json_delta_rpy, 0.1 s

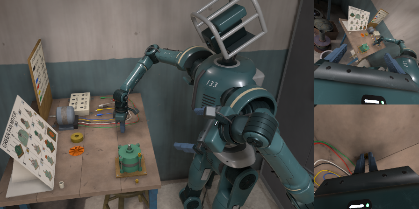R 372 -395 15, 0 0 -100, 44 90 0, 11. L 346 343 505, 39 -81 -43, -72 -56 40, 110. Base. Camera 653 940 973, -29 -81 -51, -94 34 0

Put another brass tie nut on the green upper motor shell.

{"right": {"position": {"x": 0.4, "y": 2.2, "z": 8.0}, "rotation": {"roll": 0.0, "pitch": 0.0, "yaw": 0.5}, "grip": 0.00}}
